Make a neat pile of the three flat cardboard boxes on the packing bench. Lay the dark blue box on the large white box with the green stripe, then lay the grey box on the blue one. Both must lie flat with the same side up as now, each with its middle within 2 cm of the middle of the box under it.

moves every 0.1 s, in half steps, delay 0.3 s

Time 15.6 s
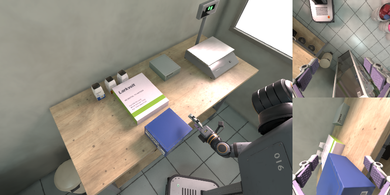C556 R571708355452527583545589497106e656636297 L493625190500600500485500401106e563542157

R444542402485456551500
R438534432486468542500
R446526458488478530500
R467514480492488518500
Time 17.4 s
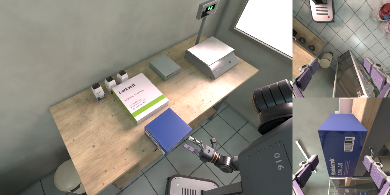C556 R561720329416500554500600500106e645648296 L493625190500600500485500401106e563542157

R464502524
R461500527
R457500529
R459500528
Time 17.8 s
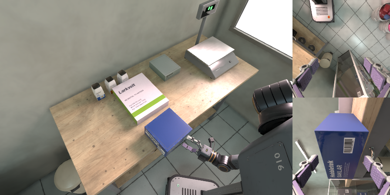C556 R558721331416500554500600500106e644649297 L493625190500600500485500401106e563542157

R457498529
R463498527
R466498524
R479500517
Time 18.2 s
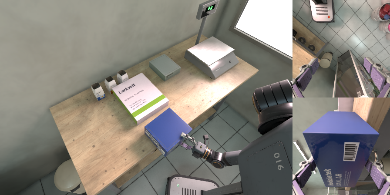C556 R551721335416500554500600500106e642652300 L493625190500600500485500401106e563542157

hold
hold
R503498501500498500460
R502498499500498500460
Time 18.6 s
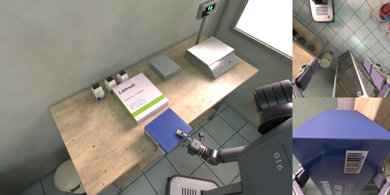C556 R545721339416500554500600500106e639654303 L493625190500600500485500401106e563542157

R503498501500500500460
hold
R501500502500500500460
R501502502499500498490
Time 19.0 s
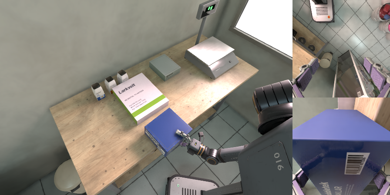C556 R545721339415500553500600500103e639654303 L493625190500600500485500401106e563542157

R501502502499500498490
R501502502499500498490
hold
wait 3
R498488505
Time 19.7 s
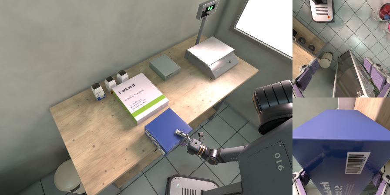C556 R545721339415499553499600500099e639654303 L493625190500600500485500401106e563542157

R495472510
R491450516
R490430523
R487410528503502507500
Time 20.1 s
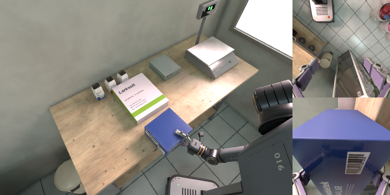C556 R545720339415500553500600500099e639654303 L493625190500600500485500401106e563542157

R487396533
R484390538
R481390541505502507500
R473402553505504507500
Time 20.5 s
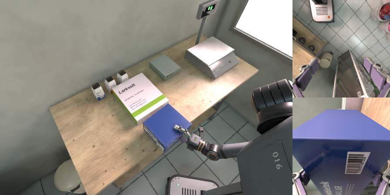C556 R543711343416504554503600498099e645650304 L493625191500600500485500401106e563542157

R465416565
R454440577505504507500
R447462586505504507500
R443478592
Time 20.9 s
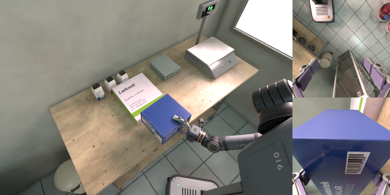C556 R540695350416503555503600498099e651645309 L493625190500600500485500401106e563542156

R444488594504504505500
R446490589504504505500
R451492580504506505500
R462490564
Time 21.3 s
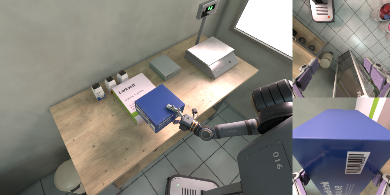C556 R531690363417502556502600499099e649647325 L493625191500600500485500401106e563542156

R473490547
R485490527
hold
hold
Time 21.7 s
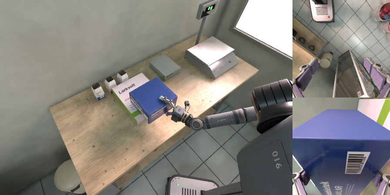C556 R523690376419502558502600499099e641649339 L493625191500600500485500401106e563543156

hold
hold
hold
R502492499504500505500
R503490497
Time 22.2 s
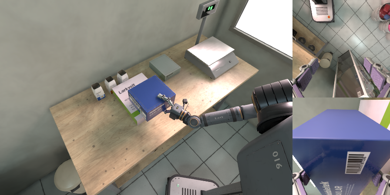C556 R521690378419502558501600499099e639650342 L493625191500600500485500401106e563543156

R504488494
hold
hold
R504492499502500506500
hold
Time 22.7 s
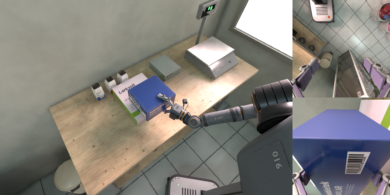C556 R521690378419501558501600500099e639650342 L493625191500600500485500401106e563542156

hold
R501510497
R501530497
R504550499
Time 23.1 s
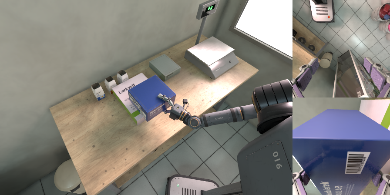C556 R521690378419500558500600499099e639650341 L493625191500600500485500401106e563542156

R504558499
R504552499
R504542499
R503528497
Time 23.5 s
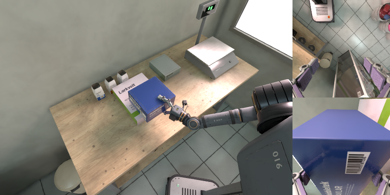C556 R521694378419499558499600500099e637652338 L493625191500600500485500401106e563542156

R503524497500500500510
R503512497
hold
R506502498
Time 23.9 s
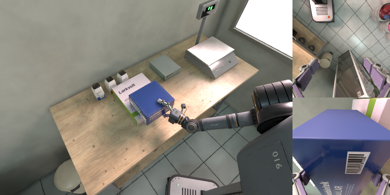C556 R521703378419500558500600500099e634656334 L493625191500600500485500401106e563542156

hold
R507502495
R513500489
R524500474
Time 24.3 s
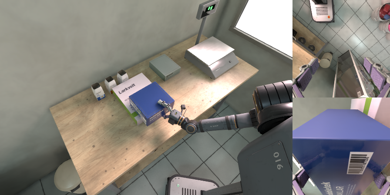C556 R521704378419500558499600500106e633657333 L493625190500600500485500401106e563542156

R534500459
R540498447
R543498443
R540498447500500500500
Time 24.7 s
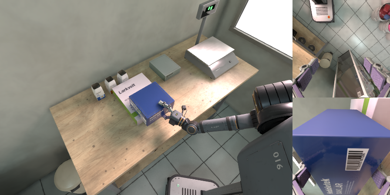C556 R523704376419500558500600500106e634656332 L493625191500600500485500401106e563542156

R533498458
R522498473
hold
hold
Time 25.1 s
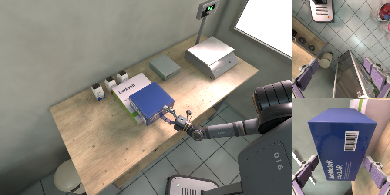C556 R529704367419500559500600500106e639655325 L493625190500600500485500401106e563542156

hold
hold
hold
hold
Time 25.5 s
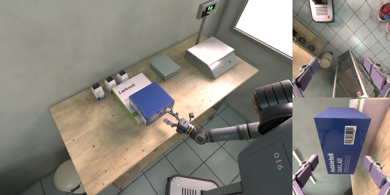C556 R531704364419500559500600500106e641654322 L493625190500600500485500401106e563542157

hold
R503502501
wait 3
R503498501
hold
